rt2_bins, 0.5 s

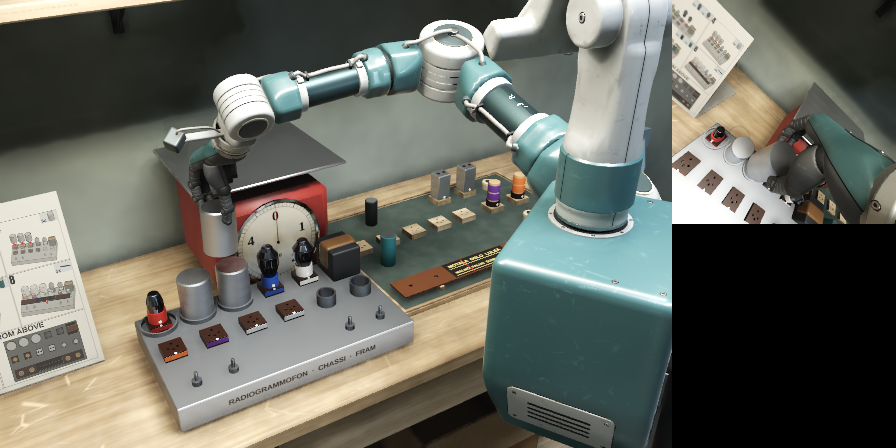R 642 -99 257, 0 0 -100, 93 -37 0, 51, tips 15 11 125, 24 76 125, 6 78 125, -10 43 56, -22 41 51. Base. Camera -49 640 779, 46 -74 -49, -86 -52 -3

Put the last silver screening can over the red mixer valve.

0 185 189 119 128 128 132 158 128 128 128 128 128 128 128 128 128 128 128 128 128 128 128 128 128 128
